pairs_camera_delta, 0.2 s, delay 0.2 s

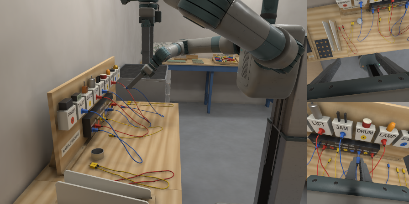R -134 -90 1400, -71 65 26, 6 -31 95, 12. L -19 -161 886, -1 95 31, 8 -31 95, 128. Base. Camera 583, 1 -95 -31

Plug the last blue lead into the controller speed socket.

R: position x=-38 y=+97 z=-5 rotation rx=-0.4 ry=+0.8 rz=+0.3 grip=-12 | L: position x=-1 y=+0 z=-1 rotation rx=+0.1 ry=+0.0 rz=-0.1 | base forward=+0 left=+0 turn_left=+0.0
